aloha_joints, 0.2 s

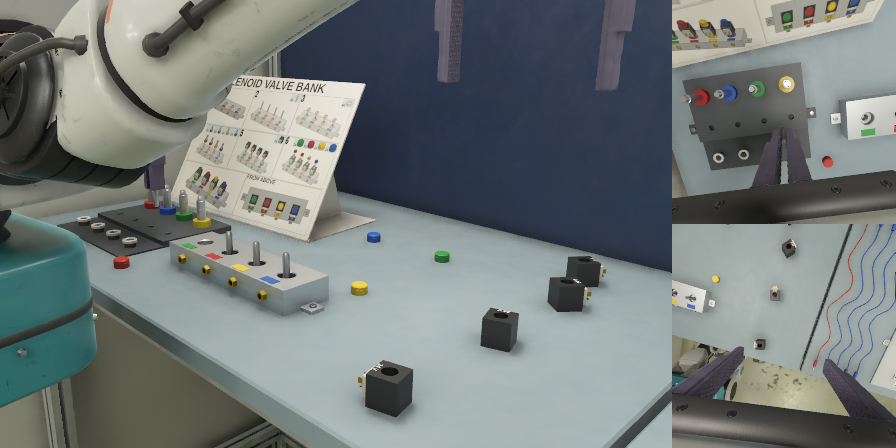R joints 163 63 -132 92 -61 115 -156, 360 -419 309, 0 0 -100, 0 -100 0, 128. L joints 118 46 -119 92 108 -82 32, 497 277 92, 0 1 -100, -15 -99 -1, 9. Torso joints 357. Base. Camera -188 -635 339, 77 58 -28, 60 -80 1
[2.055, 0.800, -2.072, 1.608, 1.892, -1.432, 0.550, 0.07, 2.840, 1.103, -2.300, 1.603, -1.057, 2.009, -2.726, 1.00, 0.357, 0.000, 0.000, 0.000]

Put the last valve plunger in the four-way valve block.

[2.060, 0.706, -2.056, 1.658, 1.927, -1.401, 0.679, 0.00, 2.840, 1.102, -2.299, 1.600, -1.056, 2.010, -2.727, 1.00, 0.356, 0.000, 0.000, 0.000]
